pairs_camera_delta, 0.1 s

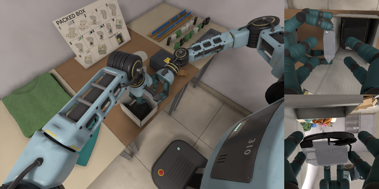R 40 -2 585, -64 77 -4, 71 58 -40, 82, tips 19 -50 132, 19 48 132, -19 34 131, -19 -51 131. L 17 -10 521, 27 27 92, -65 76 -4, 42, tips 19 29 131, 19 -29 131, -19 -29 131, -19 29 131. Base. Camera 654, -2 -51 -86

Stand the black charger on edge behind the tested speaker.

R: position x=-1 y=+2 z=-1 rotation rx=+0.2 ry=+0.2 rz=+0.3 grip=-15 thumb thumb_x=+0 thumb_y=+12 thumb_z=+1 index index_x=+2 index_y=-24 index_z=-1 middle middle_x=+2 middle_y=-25 middle_z=-6 ring ring_x=+2 ring_y=+29 ring_z=-1 | L: position x=+10 y=+6 z=+32 rotation rx=+0.6 ry=-0.4 rz=-0.1 grip=+1 thumb thumb_x=+0 thumb_y=+0 thumb_z=+0 index index_x=+0 index_y=+0 index_z=+0 middle middle_x=+0 middle_y=+0 middle_z=+0 ring ring_x=+0 ring_y=+0 ring_z=+0 | base forward=+0 left=+0 turn_left=+0.0
